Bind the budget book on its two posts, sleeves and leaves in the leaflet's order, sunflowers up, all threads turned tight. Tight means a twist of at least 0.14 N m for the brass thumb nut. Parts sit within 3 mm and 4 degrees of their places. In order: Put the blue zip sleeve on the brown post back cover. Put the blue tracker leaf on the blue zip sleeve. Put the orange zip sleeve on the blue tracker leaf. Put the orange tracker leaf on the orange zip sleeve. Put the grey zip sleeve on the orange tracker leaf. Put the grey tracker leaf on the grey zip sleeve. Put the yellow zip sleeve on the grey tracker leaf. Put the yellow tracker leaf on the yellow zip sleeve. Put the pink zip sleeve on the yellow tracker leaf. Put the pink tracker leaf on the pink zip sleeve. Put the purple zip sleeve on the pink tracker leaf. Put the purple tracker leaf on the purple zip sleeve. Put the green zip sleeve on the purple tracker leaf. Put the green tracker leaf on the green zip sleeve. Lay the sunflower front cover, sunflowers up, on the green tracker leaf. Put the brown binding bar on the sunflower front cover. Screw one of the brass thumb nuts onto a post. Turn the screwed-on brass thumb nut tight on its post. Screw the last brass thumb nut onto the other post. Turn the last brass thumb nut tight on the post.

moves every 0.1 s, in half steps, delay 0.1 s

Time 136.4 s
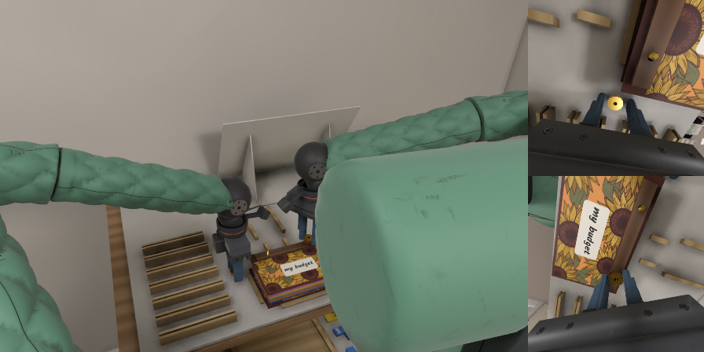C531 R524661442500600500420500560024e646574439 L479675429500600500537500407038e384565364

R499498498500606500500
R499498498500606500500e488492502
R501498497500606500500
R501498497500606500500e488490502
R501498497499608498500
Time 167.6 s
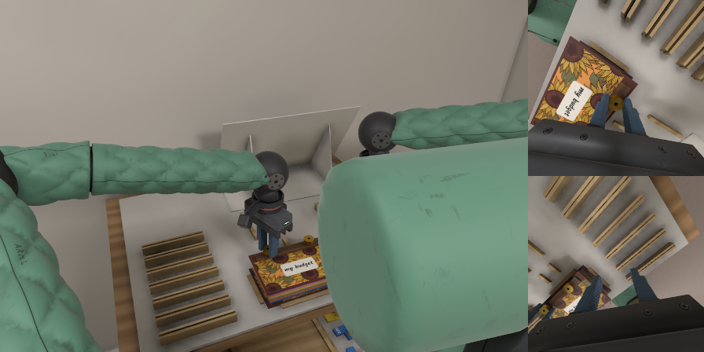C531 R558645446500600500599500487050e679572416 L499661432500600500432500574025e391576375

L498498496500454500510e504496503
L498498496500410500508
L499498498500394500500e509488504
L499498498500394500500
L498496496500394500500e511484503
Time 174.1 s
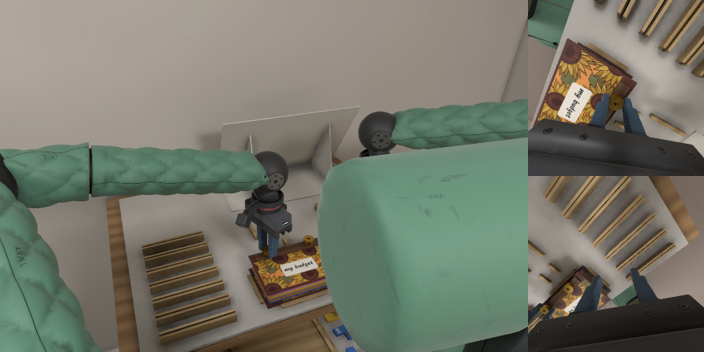C531 R558645447500600500599500487050e680572416 L499661432500600500436500577025e390577375

L501498497500492500510
L501498497500454500509e507494505
L498498496500414500500
L498496496500396500500e508486502
L498496496502394499500e511486503
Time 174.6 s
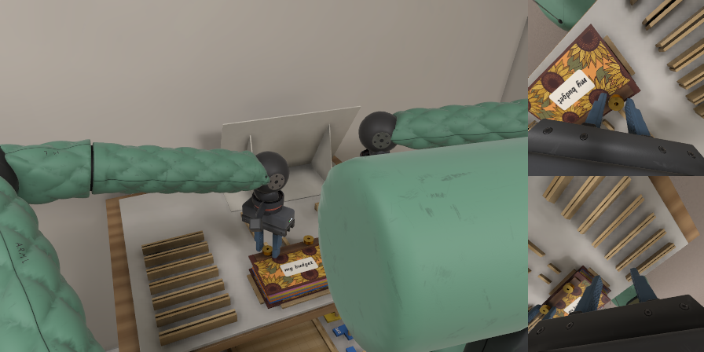C531 R559645447500600500599500487050e680572416 L499661432500600500410500543034e391575375

L499496498502392499500e511482503
L499498498500392500500
L499496498500390500500e515484506
L498498496500392500500e513478502
L498498496500394500500
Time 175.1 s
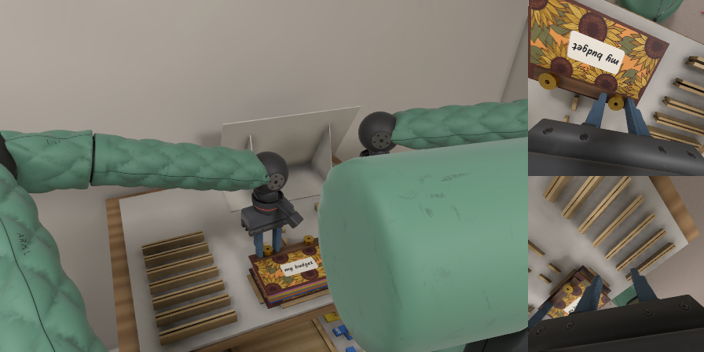C531 R558645447500600500599500487050e679572416 L499661432500600500417500445034e393569374

L498498496500394500500e514482504
L501498497500394500500
L501496497500394500500e519478506
L499496498500392500500
L499496498500392500500e520474503
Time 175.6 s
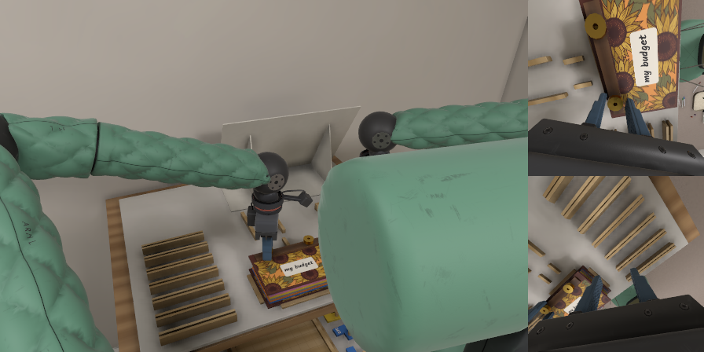C531 R558645447500600500599500487050e679572416 L499661432500600500492500400034e396561373

L498498496500392500500
L501496497500394500500e521476505
L499496498500392500500
L499496498500394500500e525472505
L498498496500396500500
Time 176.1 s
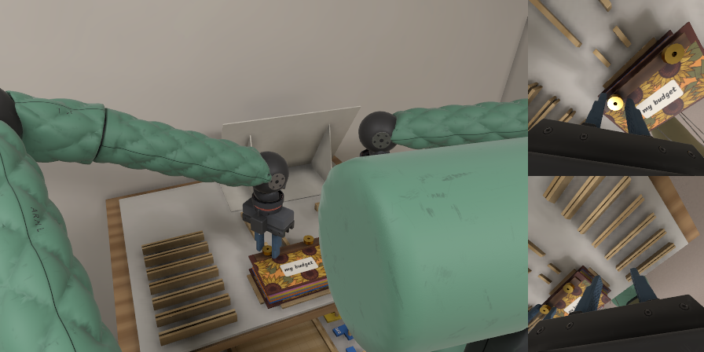C531 R558645447500600500599500487050e679572416 L499661432500600500587500451034e401552373

L501496497500394500500e531470503
L499496498500392500500
L499496498500394500500e535466502
L498498496500394500500
L499496498500394500500e542462502
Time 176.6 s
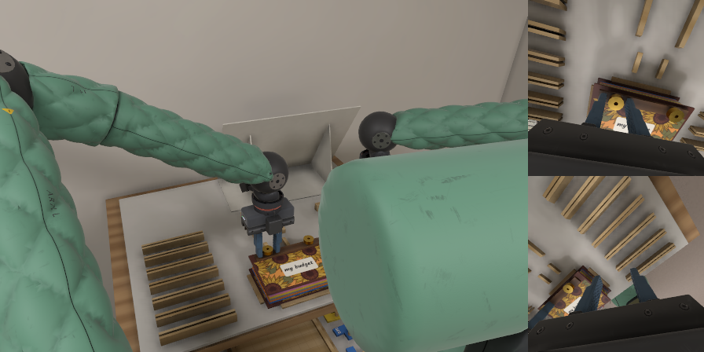C531 R558645447500600500599500487050e679572416 L499661432500600500588500548034e409541371

L499496498500394500500
L501496497501394502500e551460502
L498498496501392502500e557458501
L498498496502400499500
L499496498502438499500
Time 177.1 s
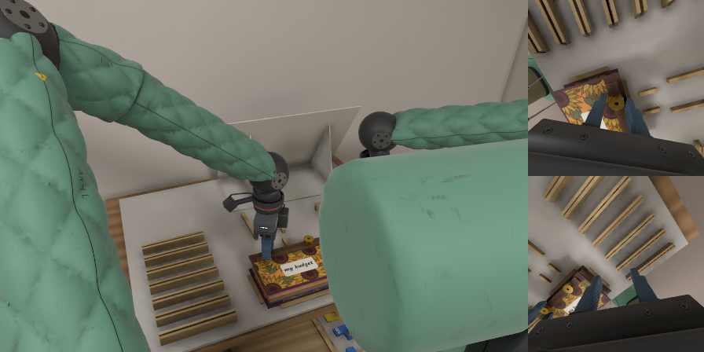C531 R559645447500600500599500487050e679572416 L499661432500600500507500600034e422527369

hold
hold
L498498496500500500500
hold
L501498497500508500485
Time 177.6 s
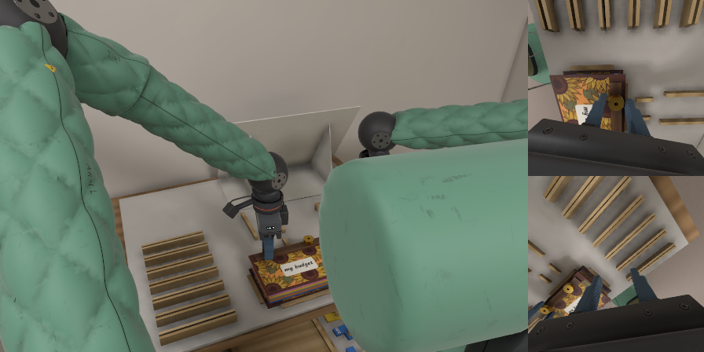C531 R558645447500600500599500487050e679572416 L499661432500600500489500599034e425524368

L501498497500546500500e477532517
L498498496500586500500
L496498497500604500500e447562520
L496498497500606500500
L499498498500606500493e455562518
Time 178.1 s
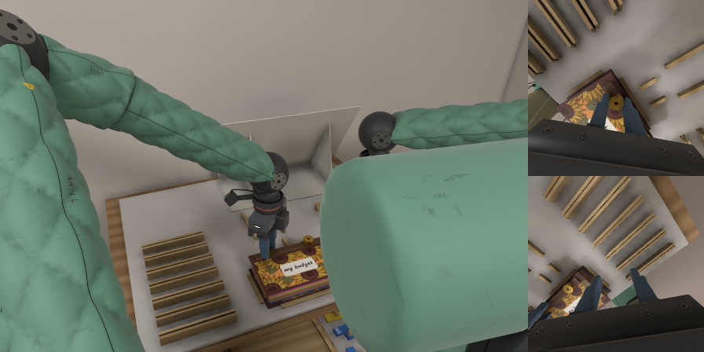C531 R558645447500600500599500487050e679572416 L499661432500600500550500587025e417531370

L501498497500608500500e461560516
L501498497500606500500e466558516
L501498497500606500500e467556515
L501498497499606498500e472554515
L502498499499610498500
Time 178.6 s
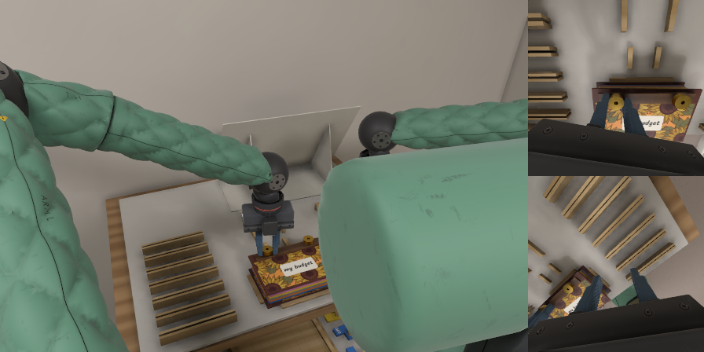C531 R558645447500600500599500487050e679572416 L499661432499600500599500514025e406544372

L502498499500608500500e478554514
L501498497500608500500e482548512
L502498499500608500500e482546512
L501498497499608498500e483546511
L501498497499606498500
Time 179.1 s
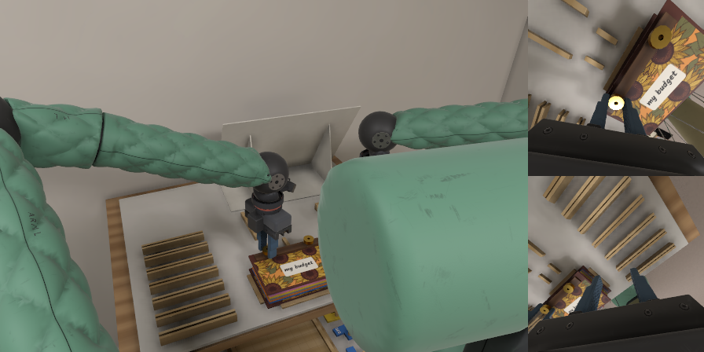C531 R558645447500600500599500487050e680572416 L499661432499600500555500417025e399555373

L501498497500608500500e485544510
L503498496499606498500e490538510
L503498496499606498500
L503498496499606498500e491538509
L501498497500608500500
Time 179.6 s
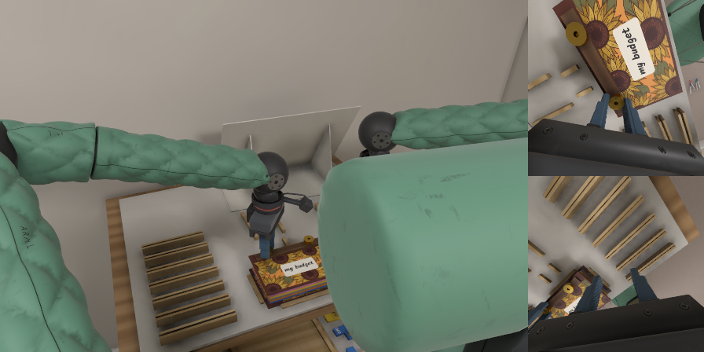C531 R558645447500600500599500487050e680572416 L499661432499600500467500405025e395564374

L500498496500606500500e493536508
L500498496499608498500e492532507
L500498496499608498500
L500498496500606500500e496534509
L500498496500608500500e498530508
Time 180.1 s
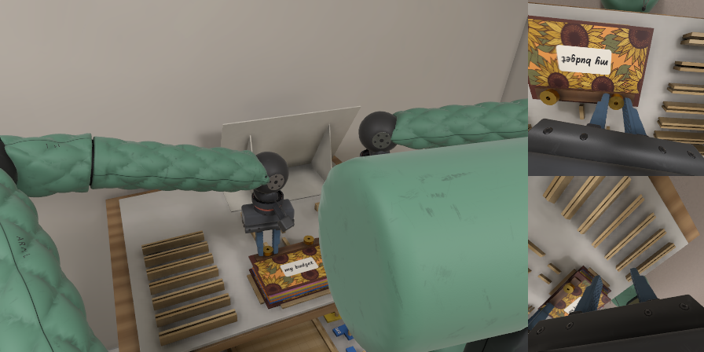C531 R558645447500600500599500487050e680572416 L499661432500600500401500489025e392571374

L500498496500606500500
L500498496500608500500e497530506
L498498496500598500500
L498498496500560500500
L498498496500522500500
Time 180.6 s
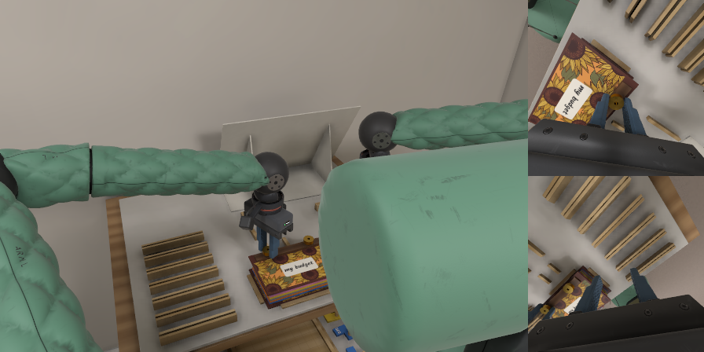C531 R559645447500600500599500487050e680572416 L499661432500600500429500570025e390577374

Le506502506
hold
hold
L498498496500454500510
L498498496500408500508e509488504
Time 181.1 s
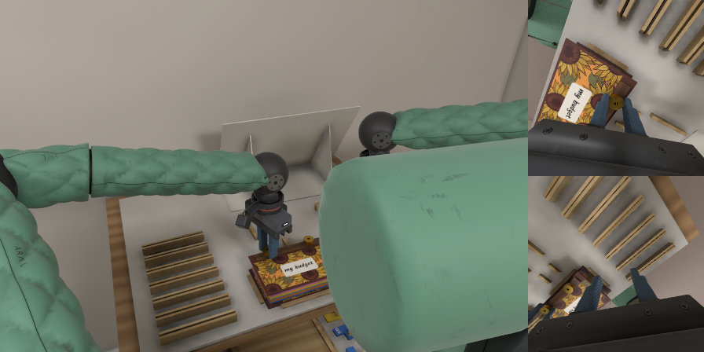C531 R558645447500600500599500487050e679572416 L499661432500600500433500575025e390577374

L498498496498392501500
L498498496498390501500e512482505
L500498496500392500500
L500498496500392500500e512484505
L499498498500392500500
